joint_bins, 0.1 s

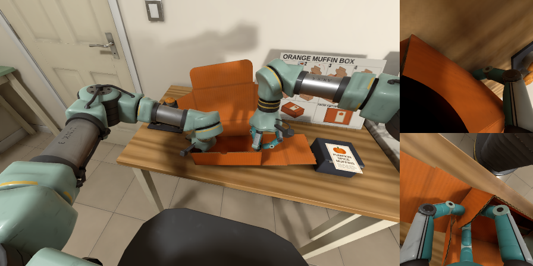R joints 99 18 -102 82 -111 112 112, 512 -93 94, -16 -10 -98, -8 99 -9, 1, tips 0 -12 132, 6 5 132, -6 3 132. L joints 87 26 -102 108 -157 104 139, 548 125 8, 43 17 -89, 4 98 21, 12, tips 0 21 133, -6 0 126, -12 -9 131. Torso joints 283. Base. Head 14 44. Camera 105 19 522, 70 18 -70, 24 -97 0

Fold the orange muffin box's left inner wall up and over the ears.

126 130 130 131 128 126 133 0 128 128 128 128 128 128 128 128 128 128 128 128 128 129 128 127 0 128 128 128 128 128 128 128 128 128 128 128 128 128 128 128
